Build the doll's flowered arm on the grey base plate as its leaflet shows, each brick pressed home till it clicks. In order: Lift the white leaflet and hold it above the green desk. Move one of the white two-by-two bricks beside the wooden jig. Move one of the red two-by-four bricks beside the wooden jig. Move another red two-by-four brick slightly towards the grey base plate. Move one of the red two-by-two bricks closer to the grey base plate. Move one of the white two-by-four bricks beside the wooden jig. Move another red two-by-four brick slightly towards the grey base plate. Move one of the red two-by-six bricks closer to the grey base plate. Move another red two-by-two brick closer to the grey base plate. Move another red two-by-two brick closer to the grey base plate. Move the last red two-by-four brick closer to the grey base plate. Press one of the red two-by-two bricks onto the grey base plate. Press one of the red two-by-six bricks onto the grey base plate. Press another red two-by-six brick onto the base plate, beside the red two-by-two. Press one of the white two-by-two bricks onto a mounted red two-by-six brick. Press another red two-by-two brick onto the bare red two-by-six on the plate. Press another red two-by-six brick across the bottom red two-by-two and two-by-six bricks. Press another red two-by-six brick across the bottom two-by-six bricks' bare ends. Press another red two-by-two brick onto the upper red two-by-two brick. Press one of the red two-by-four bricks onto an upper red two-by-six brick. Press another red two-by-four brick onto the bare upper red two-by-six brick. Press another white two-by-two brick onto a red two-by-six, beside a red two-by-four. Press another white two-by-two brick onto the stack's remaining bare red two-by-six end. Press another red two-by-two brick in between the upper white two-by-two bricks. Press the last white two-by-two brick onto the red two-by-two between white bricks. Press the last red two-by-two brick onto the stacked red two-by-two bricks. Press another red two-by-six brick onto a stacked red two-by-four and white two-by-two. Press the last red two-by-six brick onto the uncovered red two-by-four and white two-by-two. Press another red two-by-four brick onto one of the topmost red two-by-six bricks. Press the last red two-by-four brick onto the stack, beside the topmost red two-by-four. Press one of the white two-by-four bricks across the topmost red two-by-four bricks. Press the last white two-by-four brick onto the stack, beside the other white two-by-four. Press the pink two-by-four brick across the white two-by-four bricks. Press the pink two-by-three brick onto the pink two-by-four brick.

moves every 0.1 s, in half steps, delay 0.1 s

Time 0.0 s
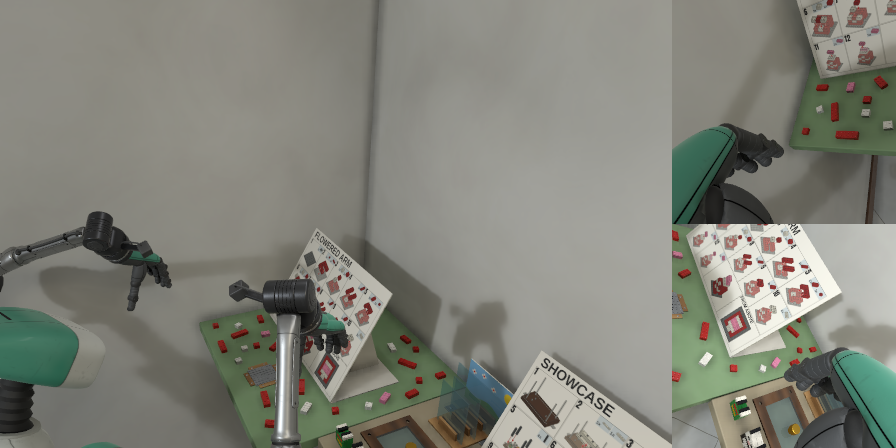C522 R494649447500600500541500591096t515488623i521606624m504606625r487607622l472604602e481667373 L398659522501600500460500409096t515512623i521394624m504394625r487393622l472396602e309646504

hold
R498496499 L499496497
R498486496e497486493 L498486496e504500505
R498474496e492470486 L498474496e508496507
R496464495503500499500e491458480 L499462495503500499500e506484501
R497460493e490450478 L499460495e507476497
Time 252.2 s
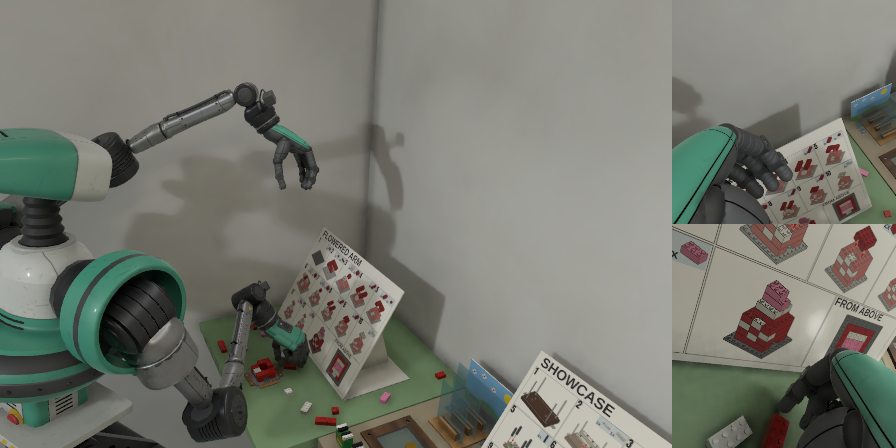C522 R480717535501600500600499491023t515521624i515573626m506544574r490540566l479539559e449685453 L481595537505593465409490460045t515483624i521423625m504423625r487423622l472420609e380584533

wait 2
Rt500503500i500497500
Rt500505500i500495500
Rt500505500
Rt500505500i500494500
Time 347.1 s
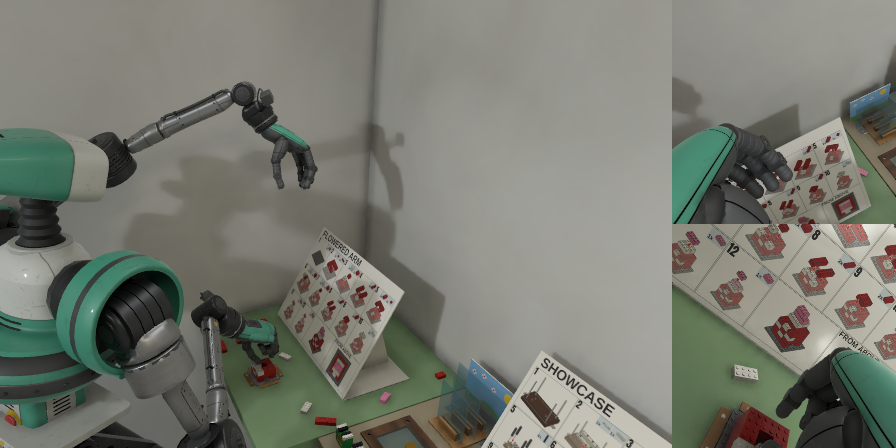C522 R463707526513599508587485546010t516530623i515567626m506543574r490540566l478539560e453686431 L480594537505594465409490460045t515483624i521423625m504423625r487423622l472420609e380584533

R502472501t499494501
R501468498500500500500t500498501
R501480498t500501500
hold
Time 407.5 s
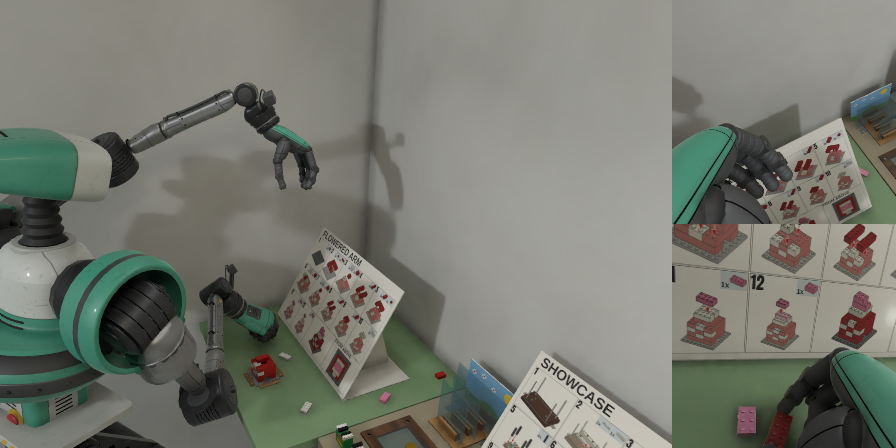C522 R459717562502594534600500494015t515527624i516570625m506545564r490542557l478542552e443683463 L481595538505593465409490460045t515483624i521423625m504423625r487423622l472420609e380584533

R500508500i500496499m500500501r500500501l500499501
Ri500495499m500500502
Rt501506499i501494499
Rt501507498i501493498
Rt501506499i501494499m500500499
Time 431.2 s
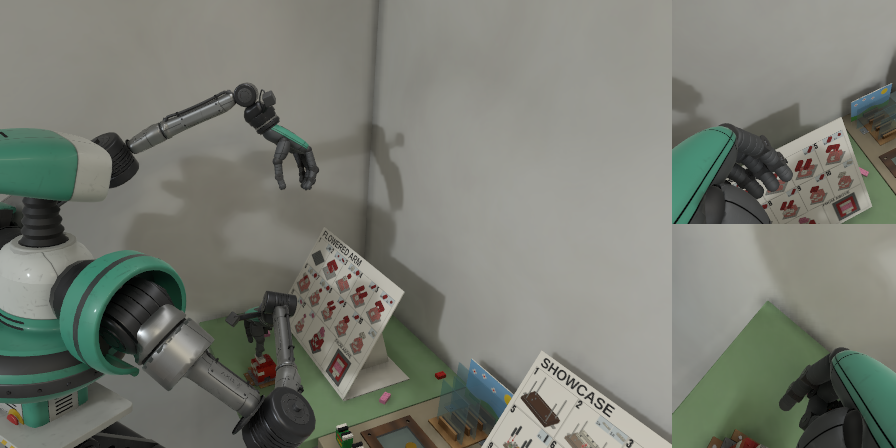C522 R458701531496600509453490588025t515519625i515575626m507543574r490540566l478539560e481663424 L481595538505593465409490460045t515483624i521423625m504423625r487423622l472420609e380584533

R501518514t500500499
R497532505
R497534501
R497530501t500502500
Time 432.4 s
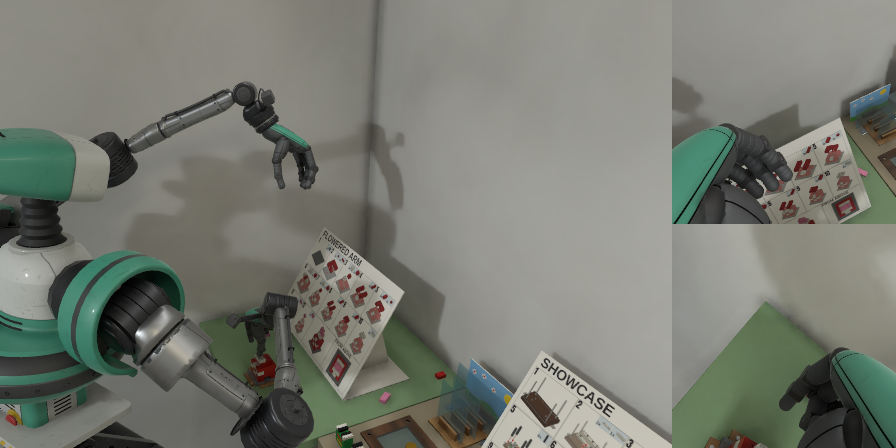C522 R458702530497599510453490588024t513521623i515575626m507543574r490540566l478539560e481663424 L480594536505594465409491460045t515483624i521423625m504423625r487423622l472420609e380584533

R500512500
R501492498t502497502
R503476502t503496502
R502468504
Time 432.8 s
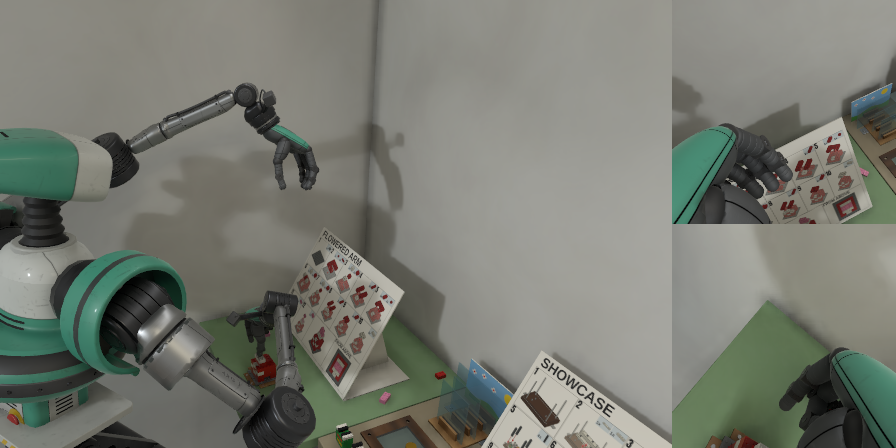C522 R459700531496600508453491588027t515518625i515575626m507543574r490540566l478539560e482663424 L481595538505593465409490460045t515483624i521423625m504423625r487423622l472420609e380584533

R500478500t500501500
hold
Rt499501499
hold
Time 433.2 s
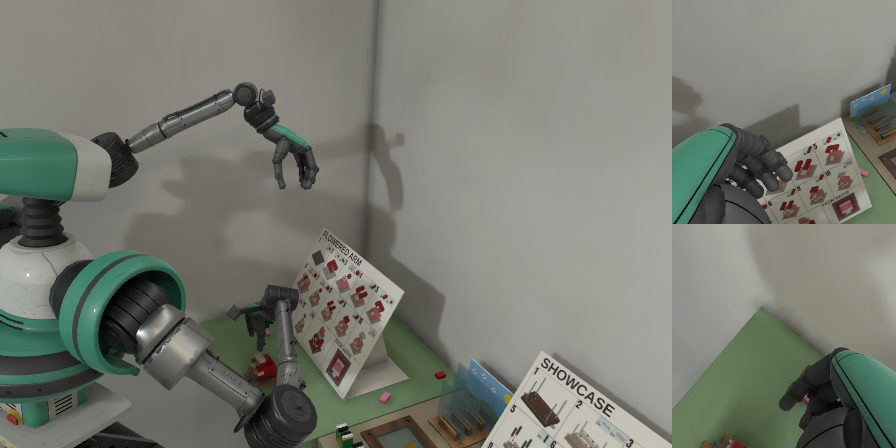C522 R459697531496599509453490588026t515519625i515575626m507543574r490540566l478539560e482662424 L481594537505594465409490460045t515483624i521423625m504423625r487423622l472420609e380584533

R502500504500498500500t500503499i501497499
R510504511498490499500t500502500i500498500
R523512521497482498500
R539526535496468495500
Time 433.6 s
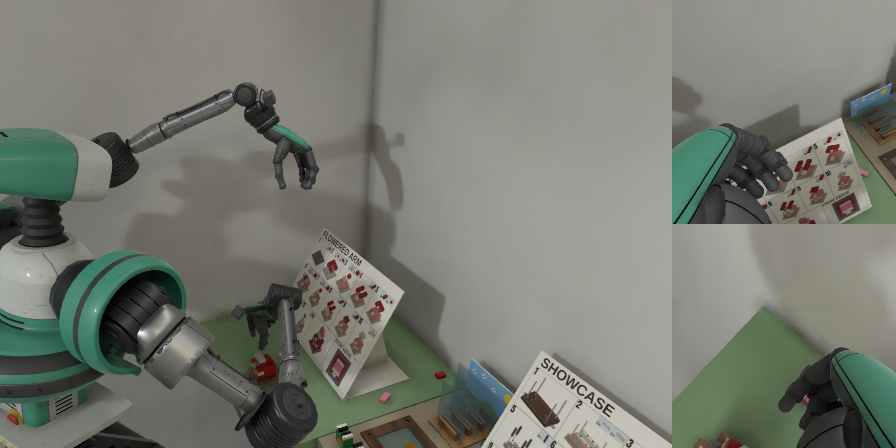C522 R461698533496600508447491584023t515520624i515574626m507543574r490540566l478539560e482663428 L481594537505594465409490460045t515483624i521423625m504423625r487423622l472420609e380584533

R549540546495458492500i500499500
R550546549495456492500
R544546543494458494500
R533536531496468495500
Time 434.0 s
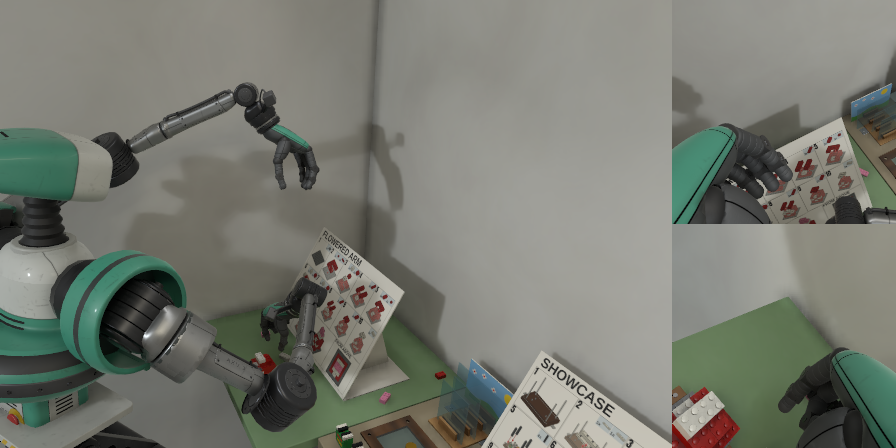C522 R471708542498600502423497564023t515520625i515573626m507543574r490540566l478539560e481664446 L481595538505594465409490460045t515483624i521423625m504423625r487423622l472420609e380584533

R520526517499478495500
R510514506499488495500
hold
hold
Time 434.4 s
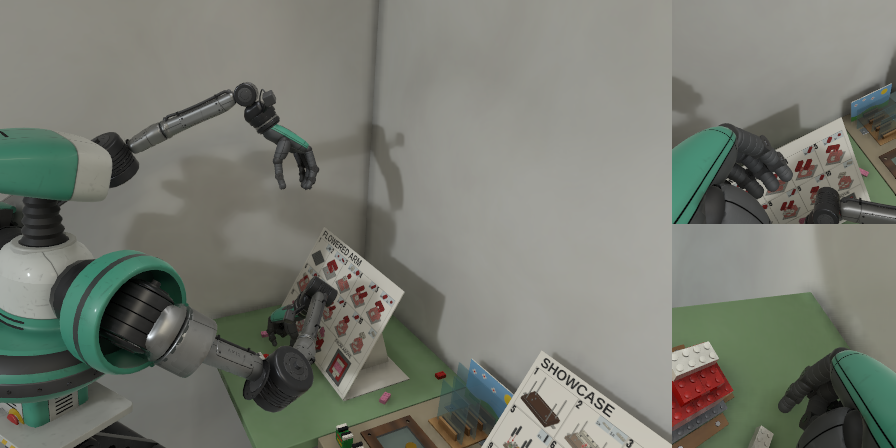C522 R474711544500600500417500556023t515520625i515573626m507543574r490540566l478539560e480663453 L481594537505594465409490460045t515483624i521423625m504423625r487423622l472420609e380584533

hold
R505506496502504501500
R511510493
R509514493
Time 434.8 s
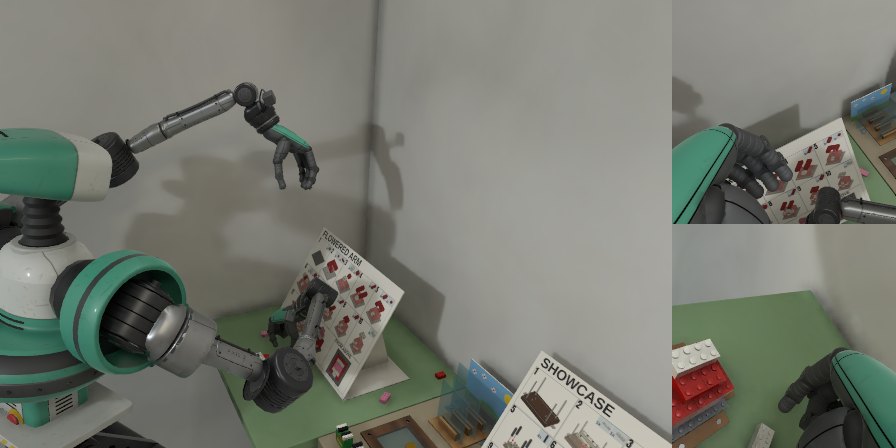C522 R475712543499600501418499557023t515520625i515573626m507543574r490540566l478539560e480663451 L481595537505593465409490460045t515483624i521423625m504423625r487423622l472420609e380584533

R502518497
R498524499
R500524500
R500516500
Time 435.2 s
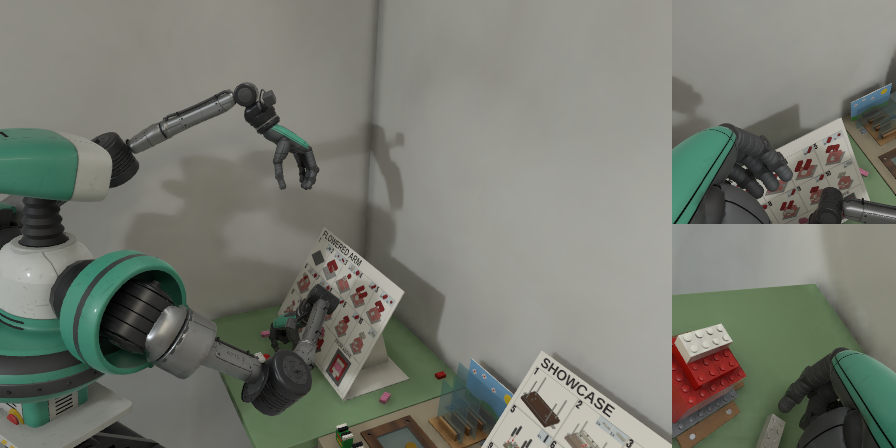C522 R476717543499600501418499557023t515520625i515573626m507543574r490540566l478539560e479664451 L481595537505593465409490460045t515483624i521423625m504423625r487423622l472420609e380584533

R500508500
R500504500
hold
hold
R497504501t500503500i500496500
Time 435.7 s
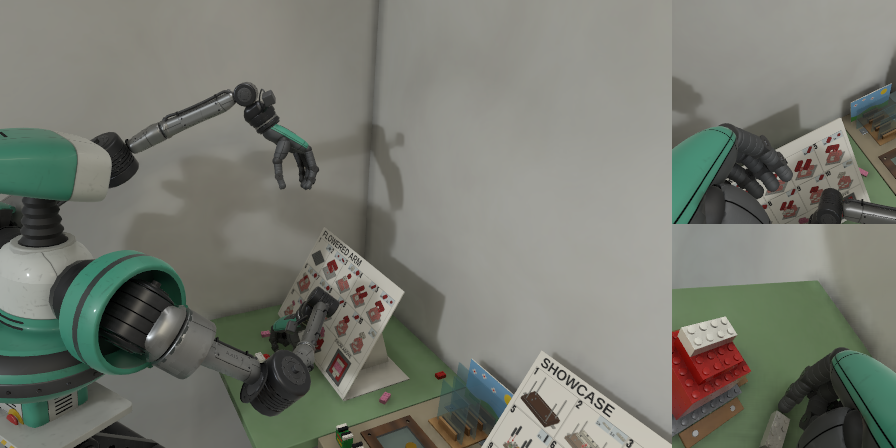C522 R476717543500600501418499557023t515520624i515573626m507543574r490540566l478539560e479664452 L481594537505594465409490460045t515483624i521423625m504423625r487423622l472420609e380584533

Rt500505500i500494500
Ri500494500
Rt499506500i500493500
Rt499506500i500493500
Rt500503499i500497499
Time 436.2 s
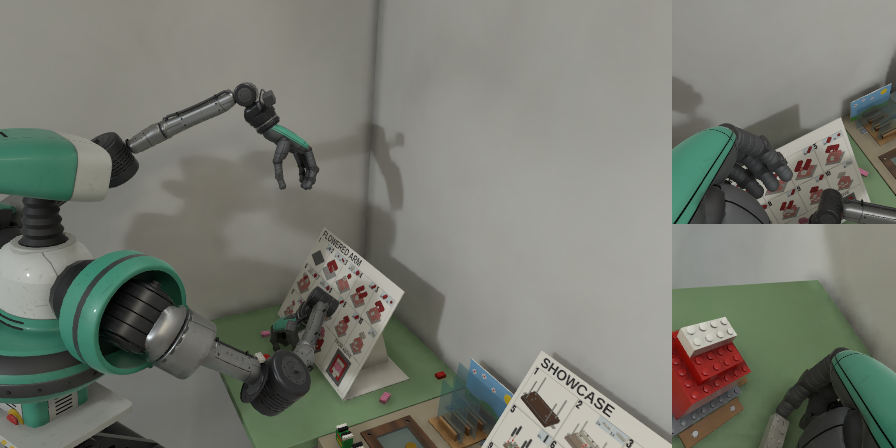C522 R476717543500600501418500557018t515522625i515566626m507544574r490540566l478539560e479664452 L481594537505594465409490460045t515483624i521423625m504423625r487423622l472420609e380584533

Rt500508498i501494498m500500499r500500499l501500499
Rt501513497i502490497m500500497r500500497l501500497
Rt501514497i502489497
Rm500500497r500500497l501500497
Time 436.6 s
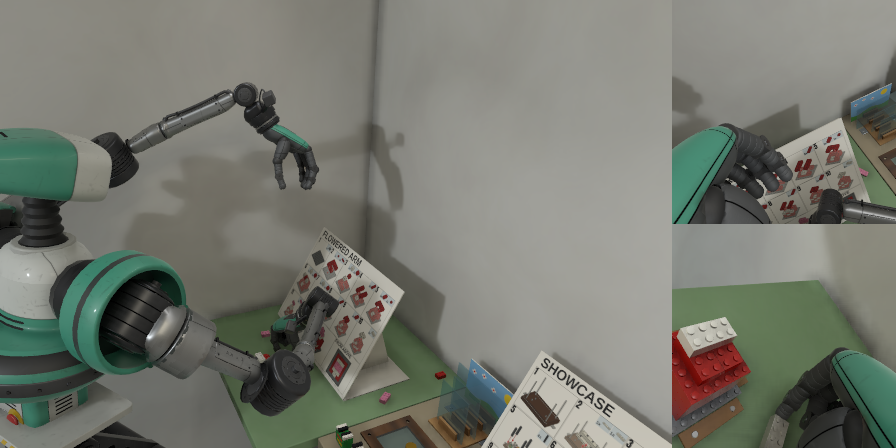C522 R476717543500600501418500557017t515522624i515565626m507544572r490540564l479539558e479664452 L481595537505594465409490460045t515483624i521423625m504423625r487423622l472420609e380584533

R498500499i501489497m500500497r500500497l501500497
R498486499499504502500m500500497r500500497
R496466495499510502500m500500497r500500497l500500498
R484448476499526502500t501514498m500500497r500500497l500500498
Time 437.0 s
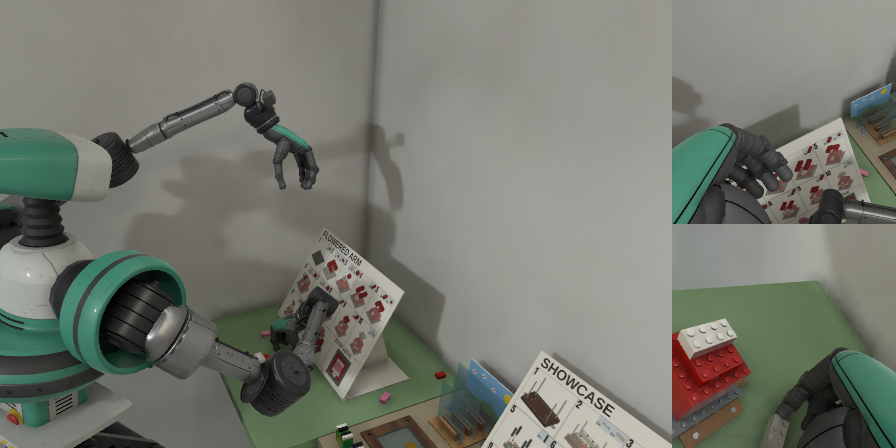C522 R475716543500600500419499559017t515523624i515565625m507544569r490540561l479539555e479664450 L481595538505593465409490460045t515483624i521423625m504423625r487423622l472420609e380584533

R471442452499542502500
R462446440501548503500t501513498m500500497r500501498l500501498
R459456440501546503500
R465472453498536503500
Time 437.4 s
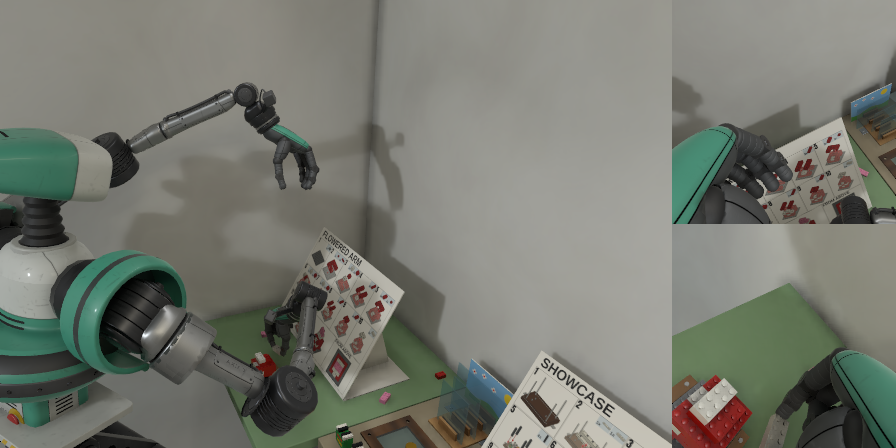C522 R469704533499600501440499580016t515523625i515565626m507544565r491540558l479540552e483662431 L481594537505593465409490460045t515483624i521423625m504423625r487423622l472420609e380584533

R475486468498524503500t501513497m500501498r499501499l500501499
R488496486
R496500495500502500500
Rr500502499l500501500
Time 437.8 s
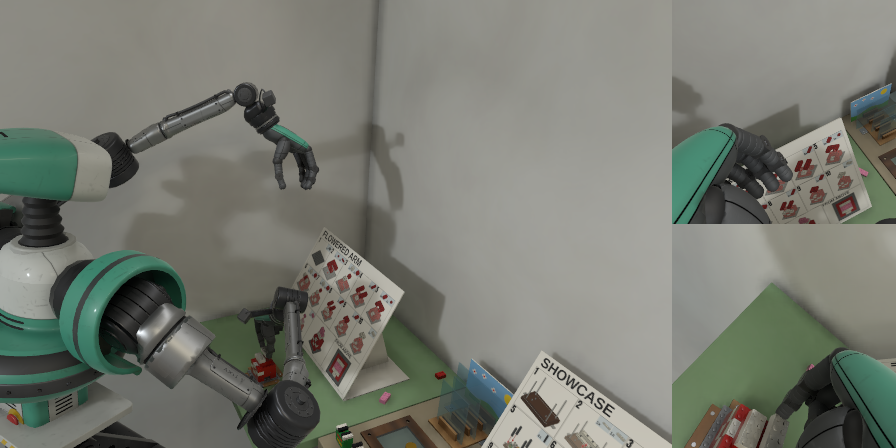C522 R465702528499600501452498588017t515524625i515565626m507545563r490541557l478541551e483661425 L481595538505593465409490460045t515483624i521423625m504423625r487423622l472420609e380584533

hold
hold
R500504500
R502510501498500499500
R500512500
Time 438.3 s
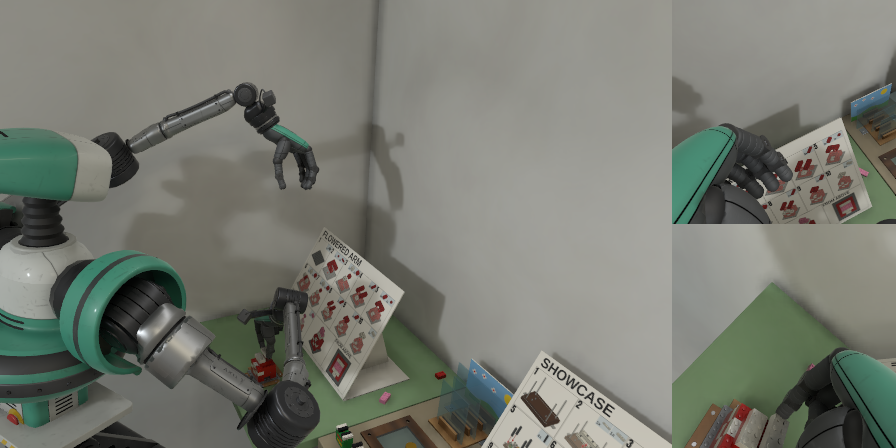C522 R465703528499600500452499588017t515524625i515565626m507545563r490543556l478542551e483661425 L481595537505594465409490460045t515483624i521423625m504423625r487423622l472420609e380584533

R498510499
R497508498
R497506498501500498500
R497504498
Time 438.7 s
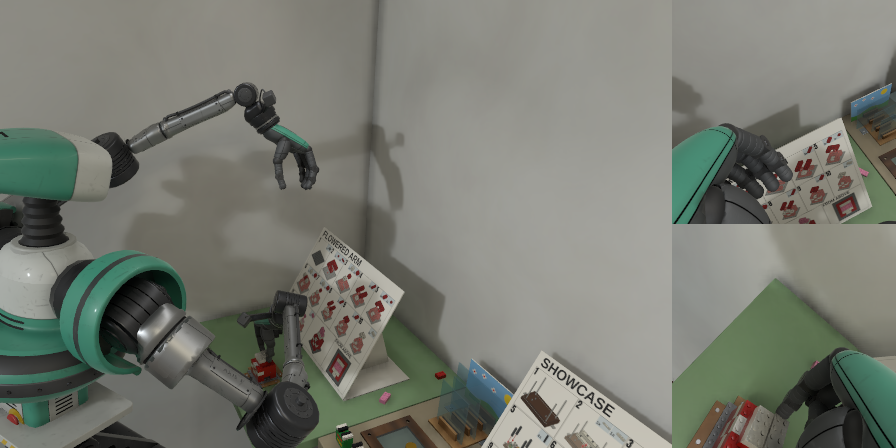C522 R464704528499600500452499588017t515524625i515565626m507545563r490543556l478542551e483661425 L481595537505594465409490460045t515483624i521423625m504423625r487423622l472420609e380584533

hold
R500504496
R503504495
R504504493
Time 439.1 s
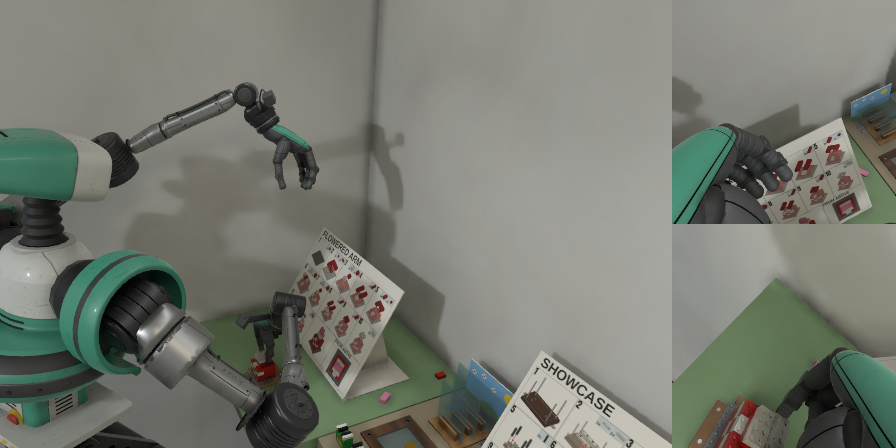C522 R464704527500600501452499588016t515524624i515566626m507545563r490543556l478542551e483661424 L481595537505593465409490460045t515483624i521423625m504423625r487423622l472420609e380584533

R502504492
R501502494
hold
hold
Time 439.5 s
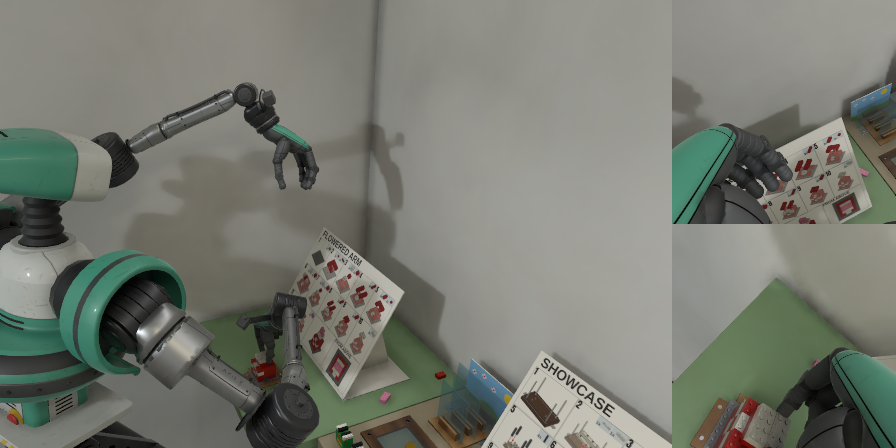C522 R465704527500600501452499588016t515525624i515566626m507545563r490543556l478542551e483661423 L481595538505593465409490460045t515483624i521423625m504423625r487423622l472420609e380584533

R500504500t501508498i502490497
R498502503t500503499i500496499
Rt500499500i500501500
Rt500499500
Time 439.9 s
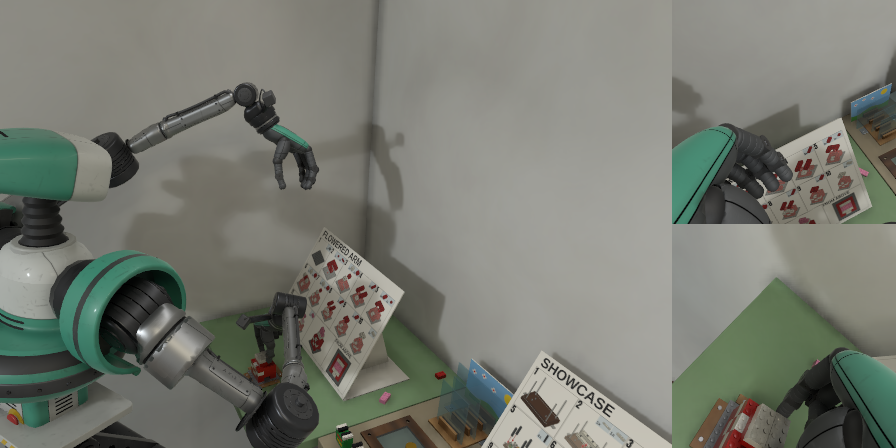C522 R465705527500600501452499588018t515523624i515568626m507545563r490543556l478542551e483661424 L481595537505594465409490460045t515483624i521423625m504423625r487423622l472420609e380584533

R500496500t500499500i500502500
R500490500t500498500i500502500
R500478500t500495500i500507500m500500502r500499501l500499501
R499470502t500495500m500499506r500497503l500500503
R495470516505500503500t500498500m500498507r500498506l500499504
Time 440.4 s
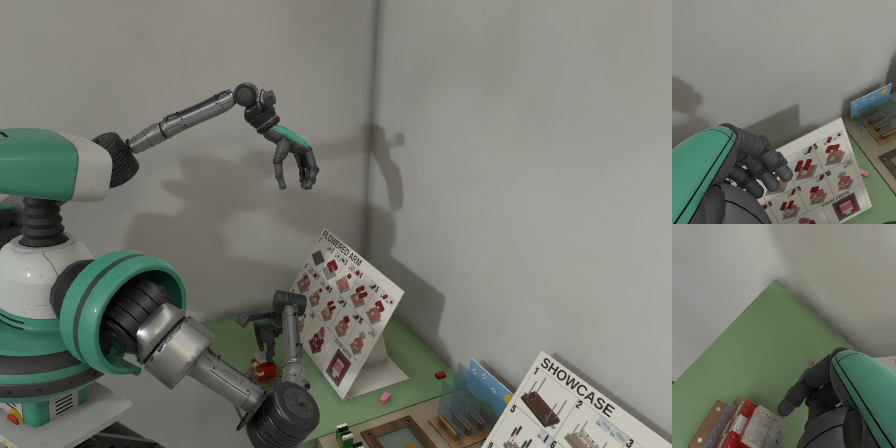C522 R465702527500600501452499588024t515520624i515573626m507545564r490542557l478541552e484660424 L481595537505593465409490460045t515483624i521423625m504423625r487423622l472420609e380584533

R491476527510500506500m499499507r500499504l501497504
R491484527512500507500m499500505r500500503l501498504
R493490519510500506500m500501504r500500502l501499504
R497496510m500500502r500500502
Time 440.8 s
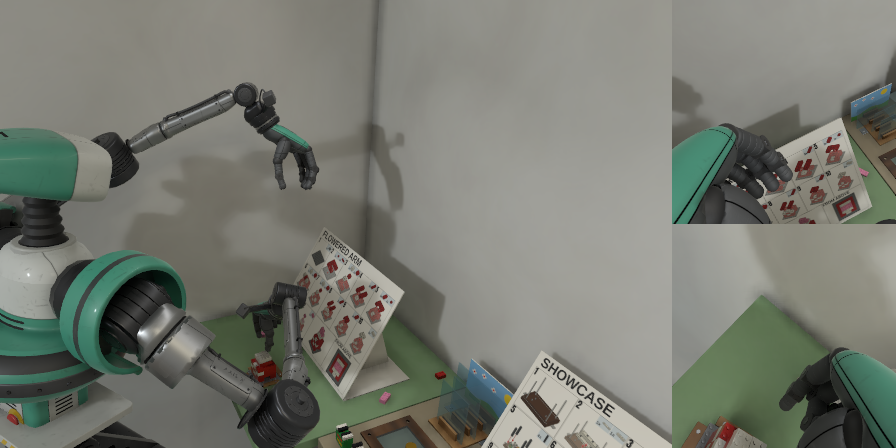C522 R463697532496600507452492587026t515519624i515576626m506543572r490540562l479539557e483662426 L481595538505593465409490460045t515483624i521423625m504423625r487423622l472420609e380584533

Rr500500502
Rm500500501r500500502l500500501
Rr500500502
hold
R501510498
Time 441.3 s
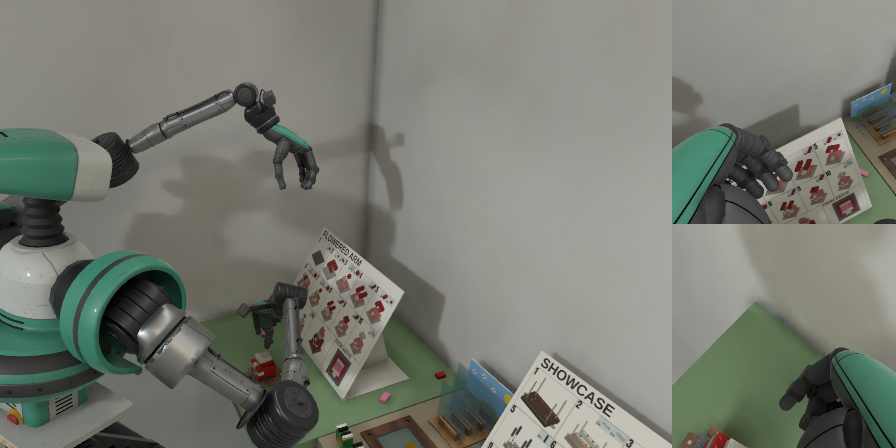C522 R463697533495599509452490587026t515519624i515576626m506543574r490540565l479539560e483662426 L481595537505594465409490460045t515483624i521423625m504423625r487423622l472420609e380584533

R501522498503500499500
R501528498
R500526500
R499524502
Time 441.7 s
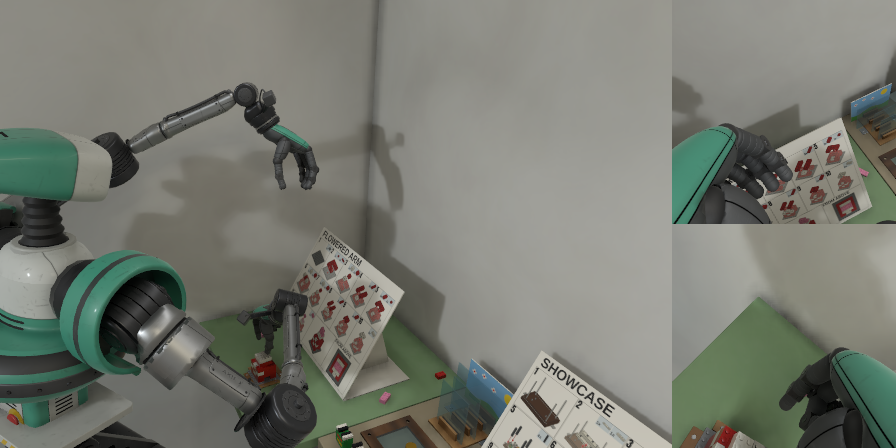C522 R463701533495599510452489587026t515519624i515576626m506543574r490540566l479539560e482663425 L481594537505594465409490460045t515483624i521423625m504423625r487423622l472420609e380584533

R496532502
R496534502499500502500i500499500
R499530502t501501501
R500510500t502501501
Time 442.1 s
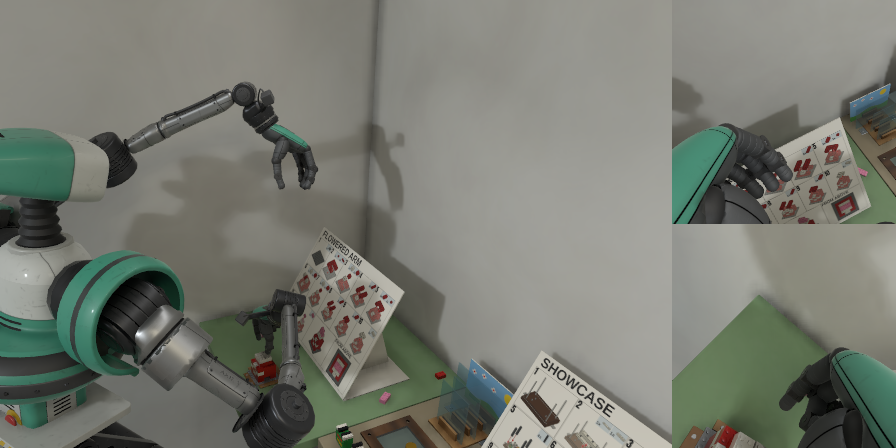C522 R463701533497600509452490587026t514518623i515575626m506543574r490540566l479539560e482663426 L480594537505594465409490460045t515483624i521423625m504423625r487423622l472420609e380584533

R501492498
R492490502
R481496505
R481518505
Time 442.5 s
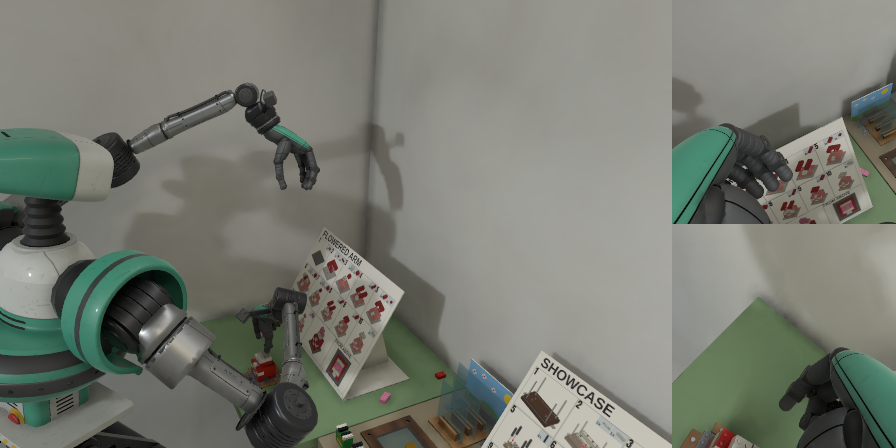C522 R461701534495599509452490587025t515519624i515575626m506543574r490540566l479539560e482663426 L481595538505593465409490460045t515483624i521423625m504423625r487423622l472420609e380584533

R491534504
R497534501
R500530500
R502510501
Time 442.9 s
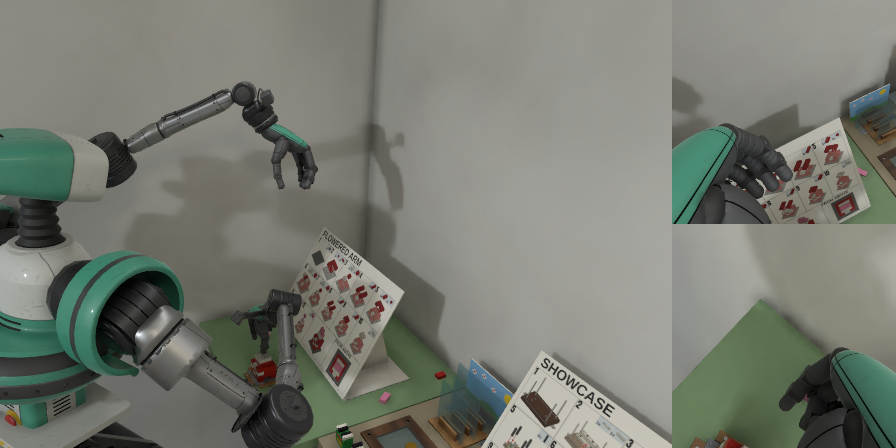C522 R460701533496599509452490587026t515519624i515575626m506543574r490540566l479539560e481664427 L480594536505594465409491460045t515483624i521423625m504423625r487423622l472420609e380584533

R505492499
R509490496
R514496492
R509518493
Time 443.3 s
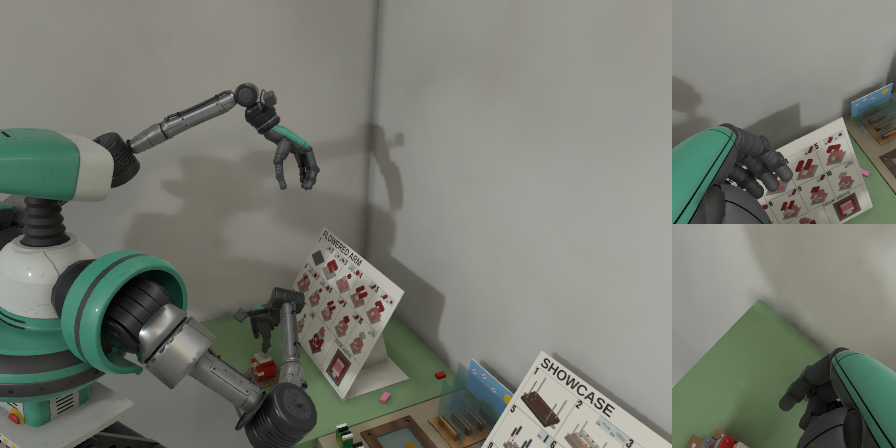C522 R462701533495599509452490587025t515519624i515575626m506543574r490540566l479539560e482663426 L481595538505593465409490460045t515483624i521423625m504423625r487423622l472420609e380584533

R501532498
R497534501
R499530502
R502510501t500499501
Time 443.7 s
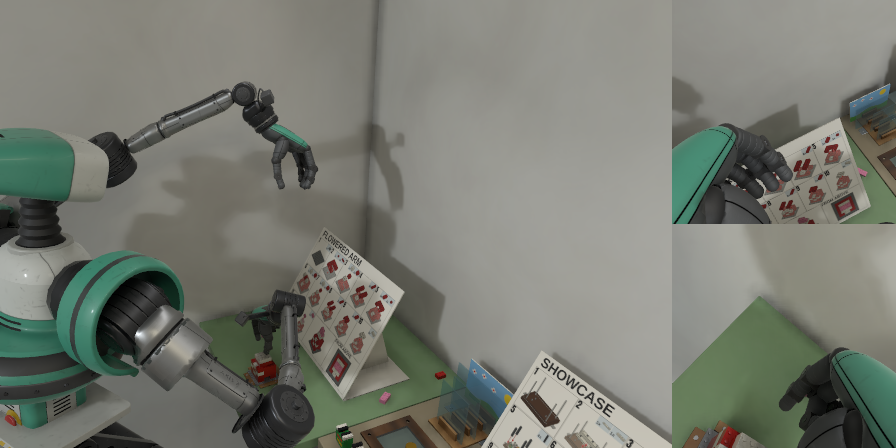C522 R462701532496599509452490587025t515520623i515575626m506543574r490540566l479539560e482663426 L480594536505594465409491460045t515483624i521423625m504423625r487423622l472420609e380584533

R503490499
R502476501t500498501
R499470502502500501500
R498480499
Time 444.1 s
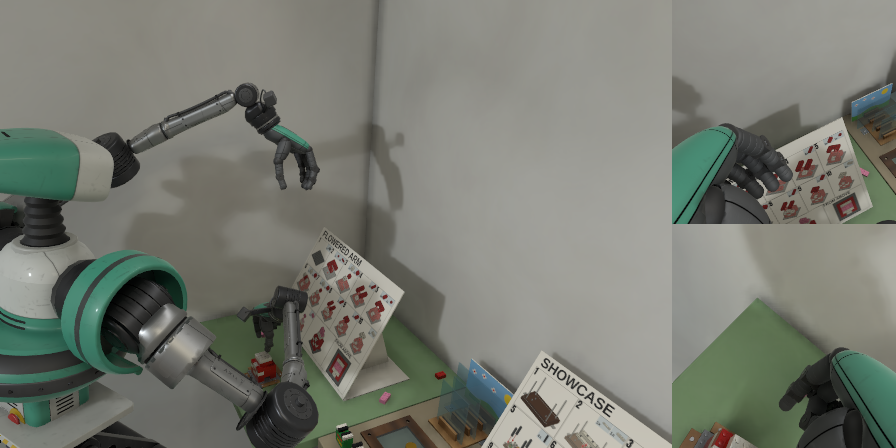C522 R463698533495599509452490587026t515518625i515575626m506543574r490540566l479539560e483662426 L481595538505593465409490460045t515483624i521423625m504423625r487423622l472420609e380584533

hold
hold
hold
R502482508489504498500t500501500i500498500
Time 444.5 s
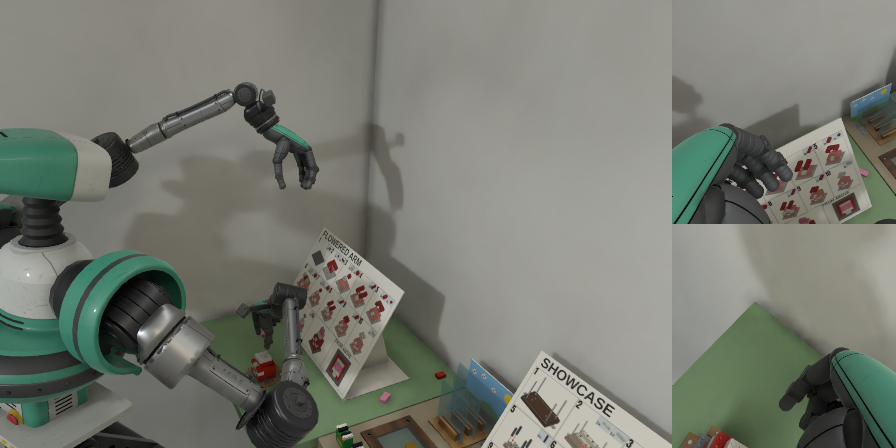C522 R463697533495599509452490587026t515518625i515575626m506543574r490540566l479539560e483662426 L481595537505594465409490460045t515483624i521423625m504423625r487423622l472420609e380584533

R506462513478512498500t500502500
R517442522479526508500t500502500
R528434524485540521500
R536434517491548527500
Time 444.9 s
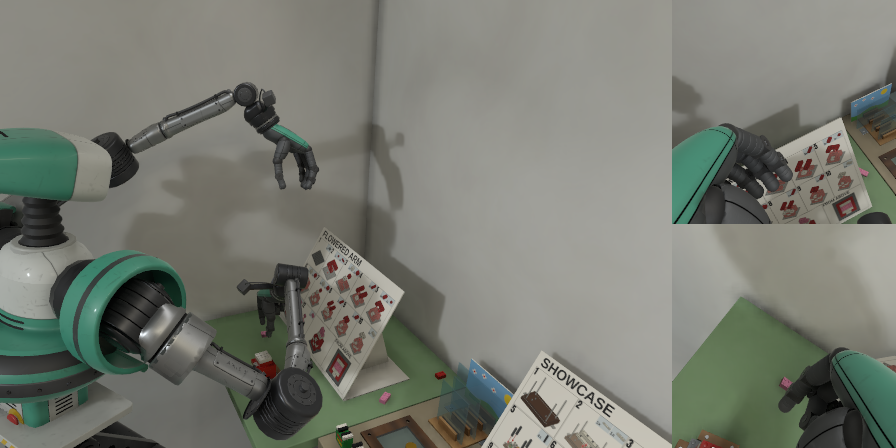C522 R466686536489599497469499595023t515520625i515573626m506543574r490540566l479539560e485660435 L481594538505593465409490460045t515483624i521423625m504423625r487423622l472420609e380584533

R542438504493552526500
R549446476496554523500
R557458448499552518500
R566478421501544510500
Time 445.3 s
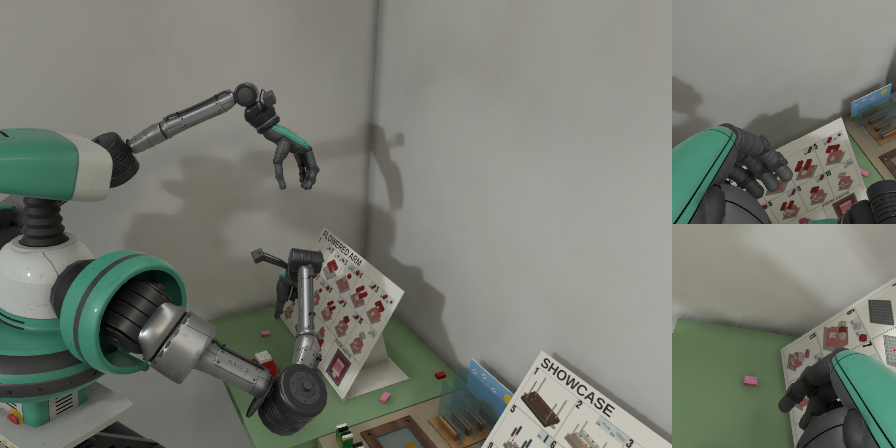C522 R476675532472596503508500600023t515520625i515573626m506543574r490540566l479539560e487656427 L481595538505593465409490460045t515483624i521423625m504423625r487423622l472420609e380584533

R571498405500534504500
R574516409499524502500
R575526419499518497500e480464413
R580536425498514496500e464510439
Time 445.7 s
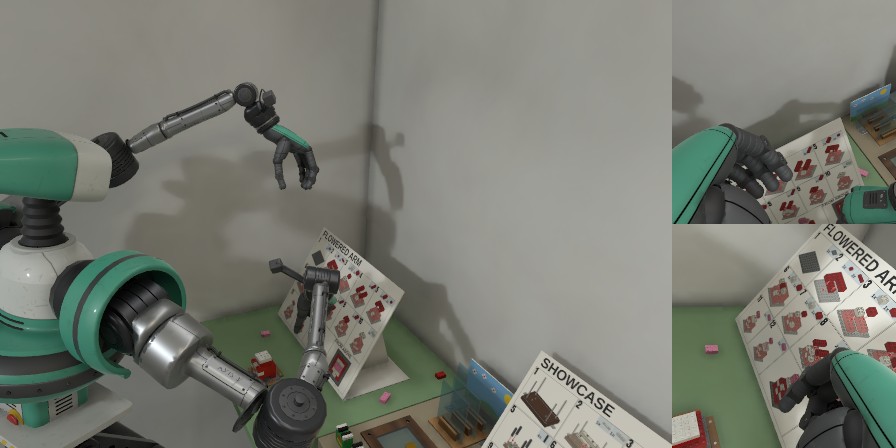C522 R489676516471595509527499596023t515520625i515573626m506543574r490540566l479539560e487646408 L481594537505593465409490460045t515483624i521423625m504423625r487423622l472420609e380584533

R588544427498510496500
R593550430498508496500
R595556436496508495500
R599560445495510492500
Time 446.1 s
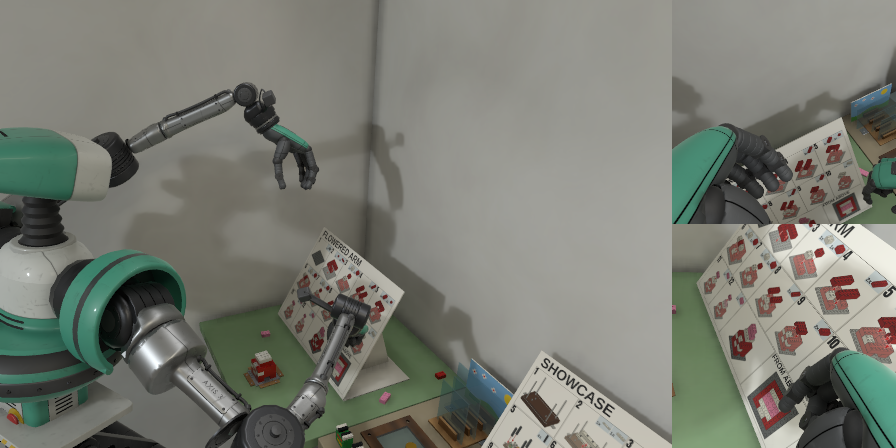C522 R510686500475596510535499594023t515520625i515573626m506543574r490540566l479539560e478651397 L481595537505593465409490460045t515483624i521423625m504423625r487423622l472420609e380584533

R598562457496510491500
R596564481492512486500
R592568506489516479500
R571564538488518474500
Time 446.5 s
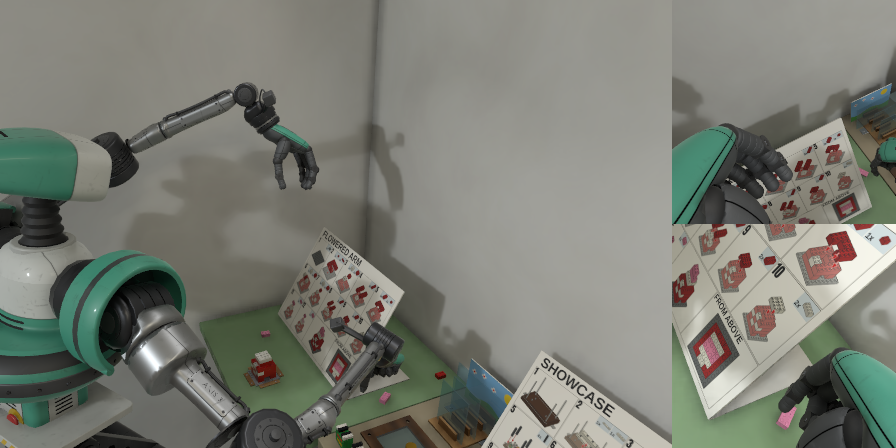C522 R531700494485599507543500590023t515520625i515573626m506543574r490540566l479539560e480651400 L481594537505594465409490460045t515483624i521423625m504423625r487423622l472420609e380584533

R545556562488518474500
R521542559492512479500
R506532541497508486500
R498522520498504492500
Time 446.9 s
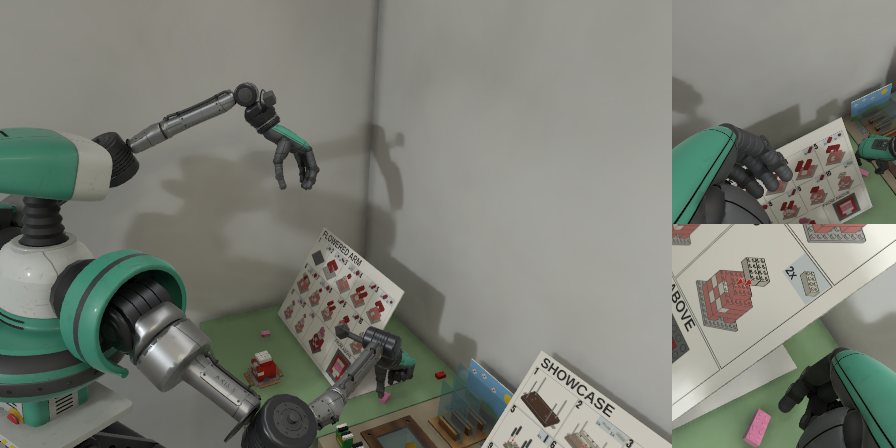C522 R538709504499600501552500586023t515520625i515573626m506543574r490540566l479539560e483656411 L481595538505594465409490460045t515483624i521423625m504423625r487423622l472420609e380584533

hold
R499500502
hold
hold
R500510504501498498500
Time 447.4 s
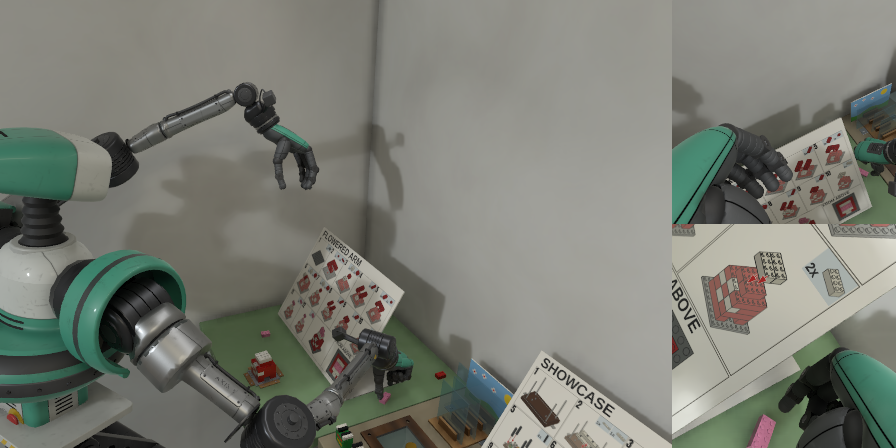C522 R538711505500600501552499585023t515520625i515573626m506543574r490540566l479539560e482657412 L481595537505594465409490460045t515483624i521423625m504423625r487423622l472420609e380584533

R500522507
R500526507502498501500
R498524503
R499520502
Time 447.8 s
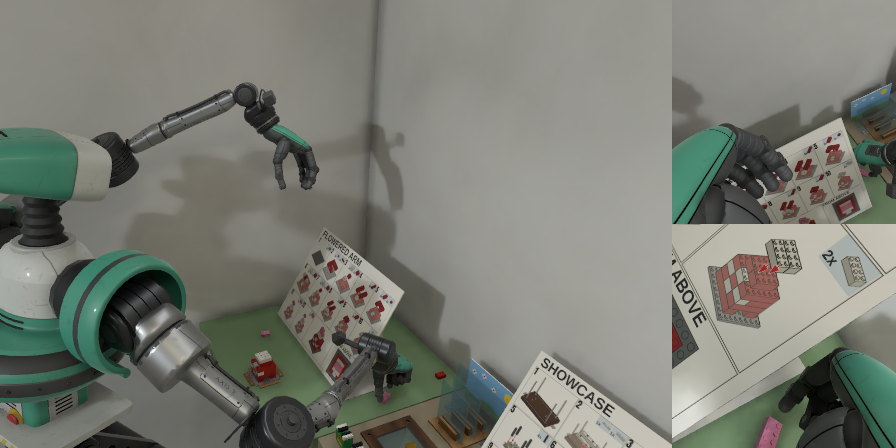C522 R538715506500600501551499586023t515520625i515573626m506543574r490540566l479539560e481659413 L481595537505594465409490460045t515483624i521423625m504423625r487423622l472420609e380584533

R500512500
hold
hold
Rt500501500
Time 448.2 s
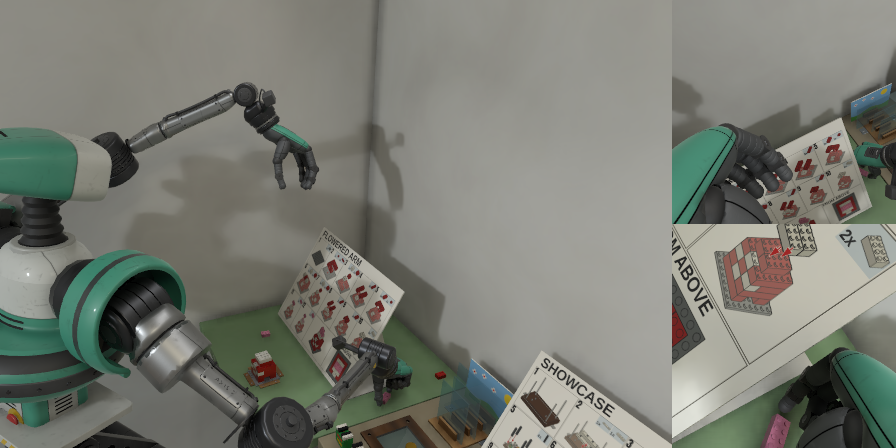C522 R538717506500600501551499586023t515520625i515573626m506543574r490540566l479539560e481660414 L481595537505594465409490460045t515483624i521423625m504423625r487423622l472420609e380584533

hold
Rt500502500i500496500
Rt500505500i500493500
Ri500493500
Rt500506500i501493500
Rt499503500
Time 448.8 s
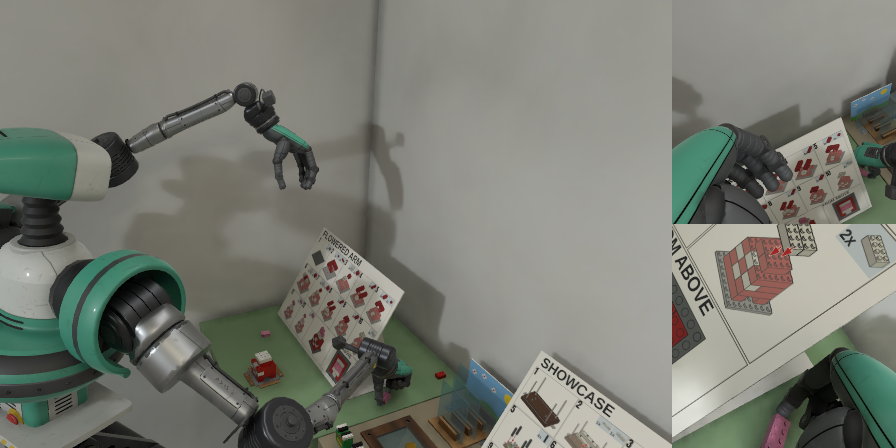C522 R538717506500600501551499586018t515522625i515567626m506543574r490540566l479539560e481660414 L481594537505594465409490460045t515483624i521423625m504423625r487423622l472420609e380584533

R499504502t500505499i501494499m500500499
Rt501510498i501491497m500500497r500501498l500501498
Rt501514497i501488496r500500497l501500497
Rm500500497r500500497l501501497
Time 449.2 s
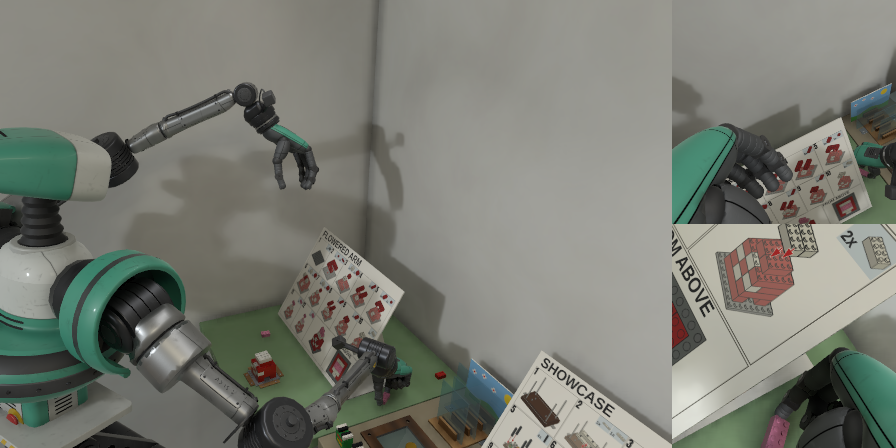C522 R538717506500600501551499586017t515522625i516564625m506544572r490541564l479539558e481660414 L481594537505594465409490460045t515483624i521423625m504423625r487423622l472420609e380584533

Rt501515497i501489497m500500497r500500497l501501497
Rm500500497r500500497
R500502500t502514497m500500497r500500497l500500498
R500488496498502499500m500500497r500500497l500500498
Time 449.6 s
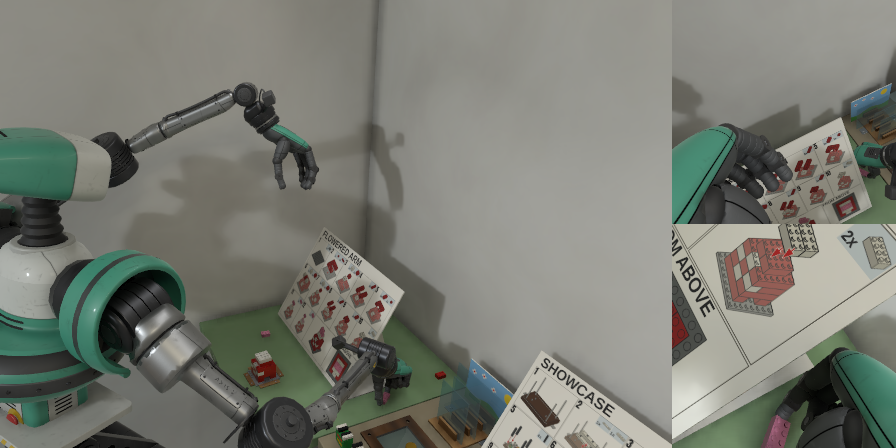C522 R538717506500600501551499586017t515523625i515565625m507544568r490540560l479540555e481660414 L481594537505594465409490460045t515483624i521423625m504423625r487423622l472420609e380584533

R503468488497506498500
R509446466496522495500i502488497m500500497r500501498l500501498
R513432440492538490500
R509430424487548487500
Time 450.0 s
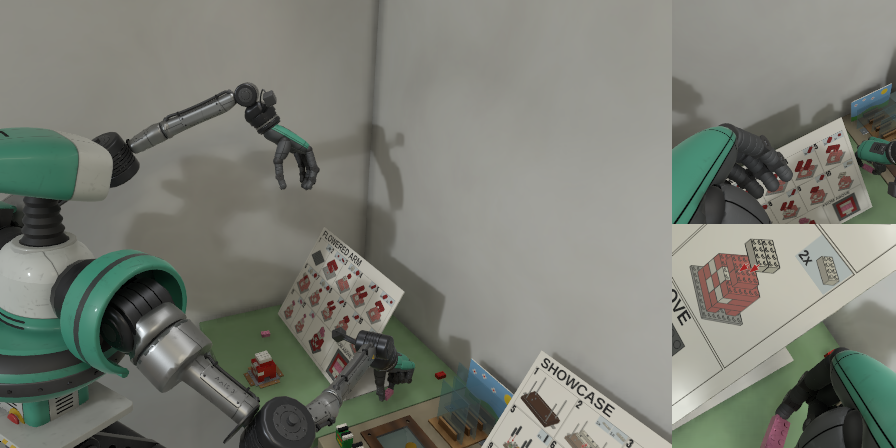C522 R540707499504600497563499577016t516523625i515565626m507544565r490541558l479541552e482654407 L481595538505593465409490460045t515483624i521423625m504423625r487423622l472420609e380584533

R501436421481552484500t501514497m500501498r499501499l500501498
R469446451478528482500
R427452493475496480500
R400466531481468484500r500501499
